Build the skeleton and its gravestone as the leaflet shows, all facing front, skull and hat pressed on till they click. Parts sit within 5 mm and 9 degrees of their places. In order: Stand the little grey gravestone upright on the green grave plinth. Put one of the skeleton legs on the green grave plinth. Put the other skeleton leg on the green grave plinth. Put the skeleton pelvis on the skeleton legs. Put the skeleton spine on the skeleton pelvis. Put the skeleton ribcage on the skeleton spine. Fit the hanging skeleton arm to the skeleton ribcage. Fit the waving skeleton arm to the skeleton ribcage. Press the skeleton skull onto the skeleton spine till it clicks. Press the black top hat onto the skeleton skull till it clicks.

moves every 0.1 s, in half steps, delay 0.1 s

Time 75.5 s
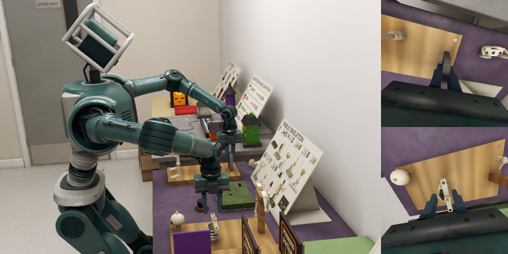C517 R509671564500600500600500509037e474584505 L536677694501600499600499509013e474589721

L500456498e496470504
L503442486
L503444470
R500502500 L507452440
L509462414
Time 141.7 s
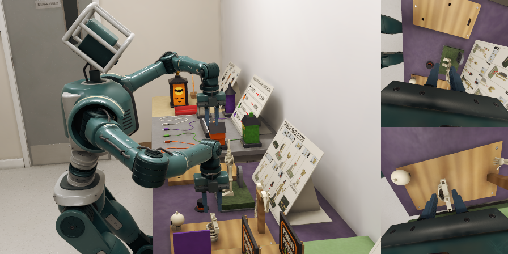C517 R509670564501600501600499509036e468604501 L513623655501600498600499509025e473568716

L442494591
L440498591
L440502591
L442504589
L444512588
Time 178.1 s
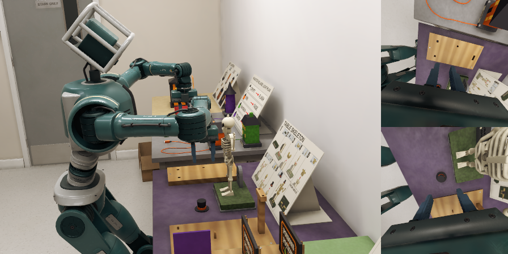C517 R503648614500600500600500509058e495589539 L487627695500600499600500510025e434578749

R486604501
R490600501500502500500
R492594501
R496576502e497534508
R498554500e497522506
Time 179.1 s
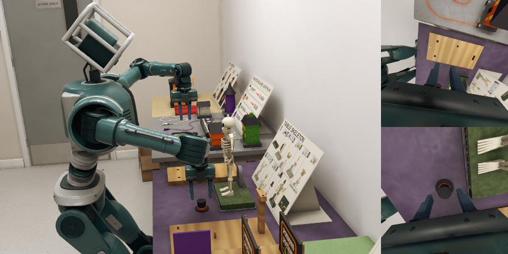C517 R500683614500600500600500508058e494607542 L487627695500600499600500510025e434578749

hold
R500524500
R500546500
R500546500
R502526500502500500500
R500512498
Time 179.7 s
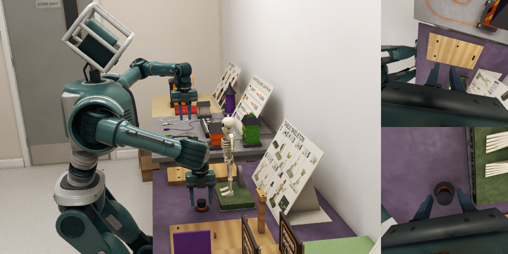C517 R500690614500600500600500508058e494611543 L487627695500600499600500510025e434578749

R500504498
hold
R500500500500500500460
R500500500500500500460
R500500500500500500460
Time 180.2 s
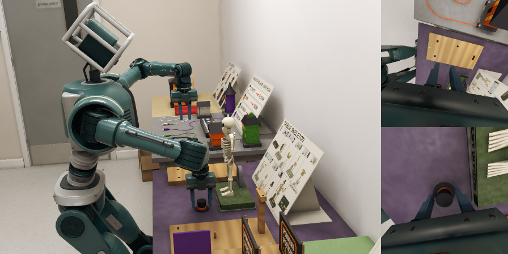C517 R500691614500600501600500508049e493612543 L487627695500600499600500510025e434578749

R500500500500500500460
R500500500500500500465
hold
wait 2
R500470500
R502438500
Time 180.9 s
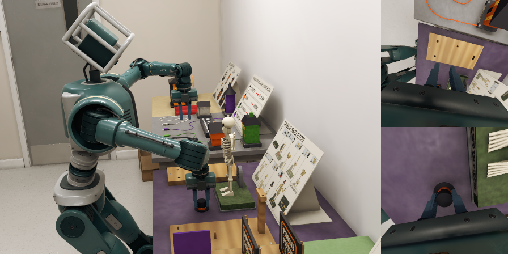C517 R500691614500600501600500508034e493612543 L487628695500600499600500510025e434578749

R504412498
R506402497e507442487
R508394497
R510392499
R512392499
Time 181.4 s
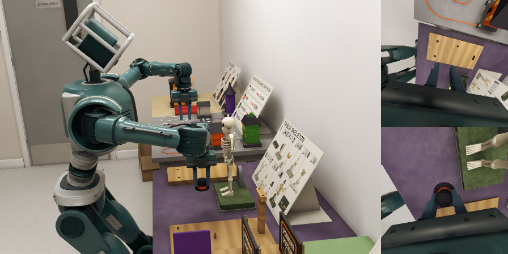C517 R501666613500600501600500509034e495599539 L487628695500600499600500510025e434578749

R514394501
R516394503
R520394506
R521394508500498500500
R523396512
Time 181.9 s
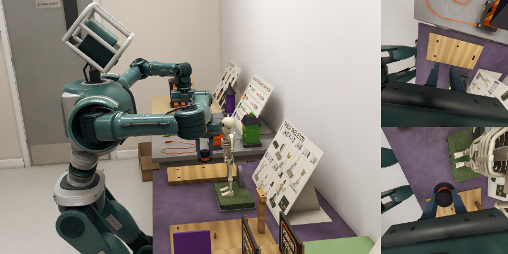C517 R505638614500600501600500509034e495586538 L487627695500600499600500510025e434578749

R527398516
R530398521
R534400525
R537406531e498446552
R545414538e495446562
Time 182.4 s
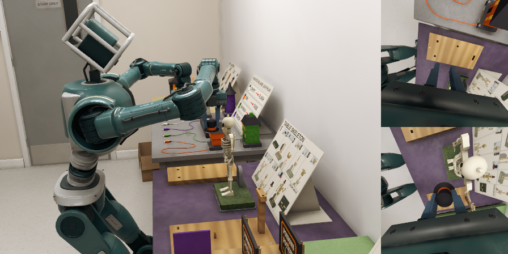C517 R513611619500600501600500510034e495573546 L487627695500600499600500510025e434578749

R553422543e490442571
R556446545500500500500e490458573
R557470541
R544502528
R527520514
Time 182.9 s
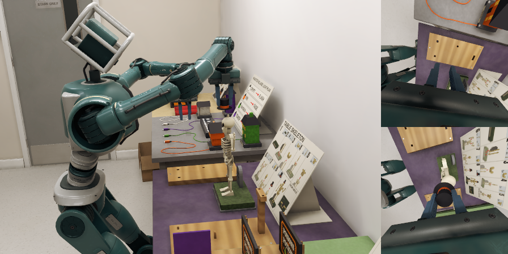C517 R526596630499600501600501510034e493561564 L487627695500600499600500510025e434578749

R512522505
hold
R500504500
hold
hold
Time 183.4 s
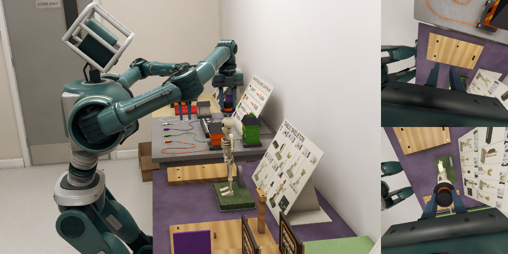C517 R528599631500600501600500510034e493563567 L487628695500600499600500509025e434578749

hold
R500508500
R498516500
R498522500
R500522500
R500520500
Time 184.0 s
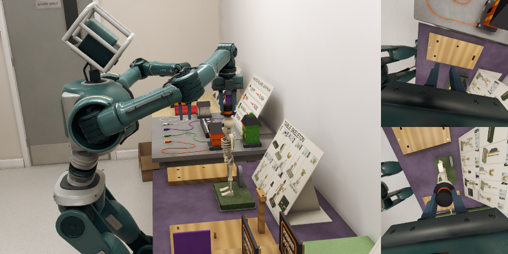C517 R528603631500600501600500510034e494565566 L487627695500600499600500510025e434578749

R500518500
R500516500
R500514500
R500514500
hold
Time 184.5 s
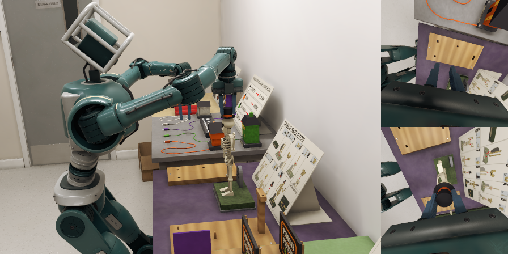C517 R528605631500600501600500510034e494566565 L487627695501600499600500510025e434578749

R500510500
R500506500
R500500500
R500494500
R500492500
R500492500
hold
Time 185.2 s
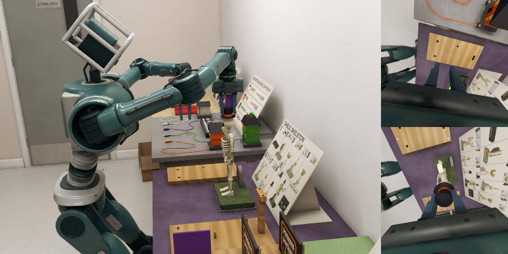C517 R528605631499600501600500510034e494566565 L487628695500600499600500510025e434578749

hold
hold
R500502500
R500504500
R500504500
R500504500500500500518
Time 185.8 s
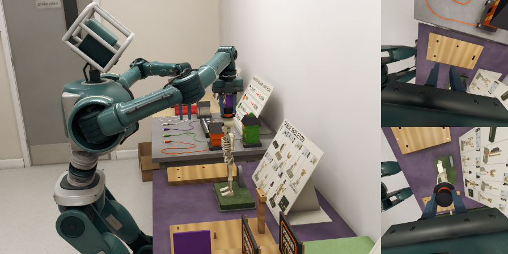C517 R528605631500600501600500510034e494566565 L487627695500600499600500510025e434578749

hold
hold
hold
hold
hold
R500472496
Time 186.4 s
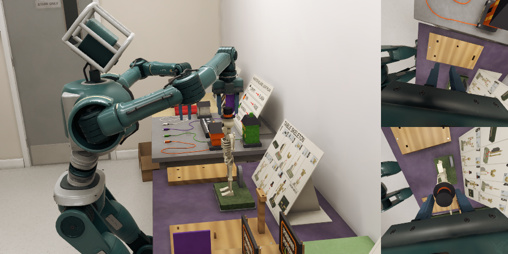C517 R528605631500600501600500510052e494566565 L487627695500600499600500509025e434578749

R499448490
R499440468
R497454442
R499468418e484470426
R496484405e481476414
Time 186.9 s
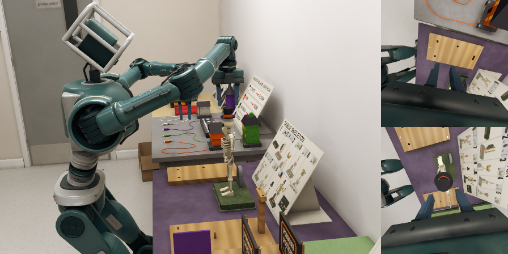C517 R528594625500600501600500510052e493561561 L487628695500600499600500510025e434578749

R495494399
R495502399498500500500
R499506400
R496510401
R496518405
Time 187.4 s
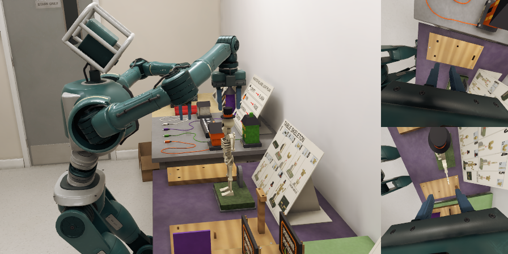C517 R527593599501600500600499510052e488560538 L487627695500600499600500509025e434578749

R497526413
R499530438
R499528464
R501518484
hold
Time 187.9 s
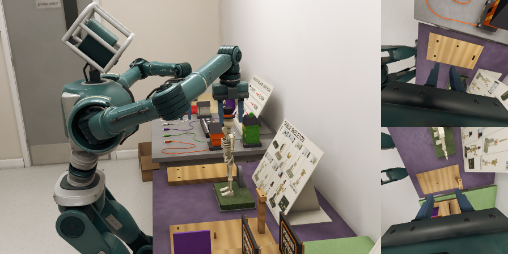C517 R527599580500600500600500510052e483566522 L487627695500600499600500510025e434578749

R500500500
hold
hold
hold
hold
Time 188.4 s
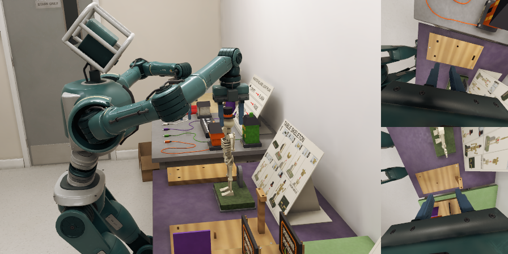C517 R527600579500600500600500510052e482566522 L487627695500600499600500510025e434578749

hold
hold
hold
hold
hold
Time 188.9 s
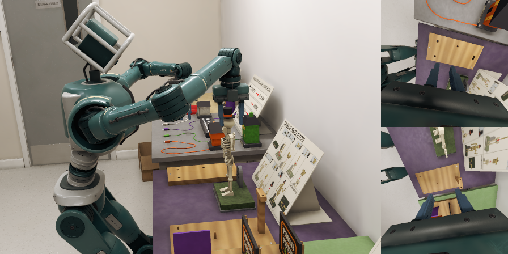C517 R527600579500600500600500510052e482566522 L487627695500600499600500510025e434578749

done
